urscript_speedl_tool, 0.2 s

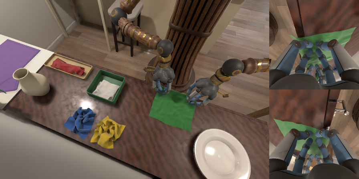R 194 722 375, 11 92 -38, 90 7 42, 20, tips 0 -20 179, 19 0 178, 0 20 179, -20 0 179. L 364 722 308, -36 91 -20, 37 -6 -93, 20, tips 0 20 179, 18 0 178, 0 -20 179, -20 0 179. Base. Camera 745, 2 88 47, 100 -2 0

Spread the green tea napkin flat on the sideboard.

speedl(in_tool([0.000, 0.004, -0.002, 0.00, 0.00, 0.00]), a=5) # right
rq_move(229) # right
set_thumb([0.000, 0.000, 0.000]) # right
set_index([0.006, -0.001, 0.007]) # right
set_middle([0.000, 0.000, 0.000]) # right
set_ring([0.000, 0.000, 0.000]) # right
speedl(in_tool([-0.001, 0.001, -0.002, 0.00, 0.00, 0.00]), a=5) # left
rq_move(229) # left
set_thumb([0.000, 0.000, 0.000]) # left
set_index([0.009, 0.000, 0.005]) # left
set_middle([0.000, 0.000, 0.000]) # left
set_ring([0.000, 0.000, 0.000]) # left
set_base([0.000, 0.000, 0.00])
